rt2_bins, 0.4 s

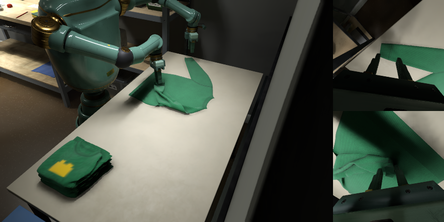R 353 164 35, 20 -15 -97, -74 63 -25, 34. L 392 539 83, 1 1 -100, 63 -77 0, 44. Base. Camera 924 -854 763, -35 69 -63, 89 46 1

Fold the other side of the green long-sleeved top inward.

0 131 126 142 139 136 110 177 128 128 128 128 128 128 152 128 128 128
